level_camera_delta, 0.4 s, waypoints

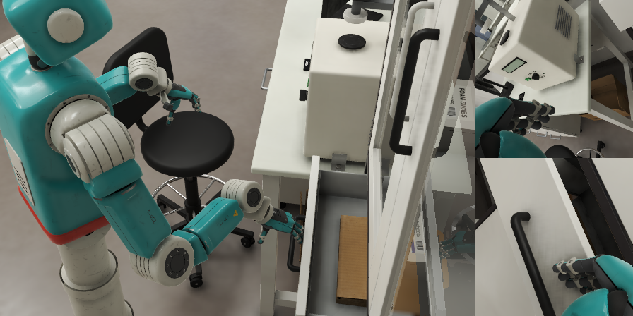R 73 934 808, -1 100 -3, 98 1 20, 63, tips 10 -8 81, 14 70 82, 3 70 83, -8 69 80, -18 67 68. L -130 822 1070, 0 100 0, -81 0 -58, 63, tips 10 8 81, 14 -69 82, 3 -70 83, -8 -70 80, -19 -69 68. Camera 1007, -1 66 75, 100 1 0

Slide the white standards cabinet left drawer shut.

R586506490505515481500t500500500i500500500m500500500r499503499l497504497 L501500500500500500500
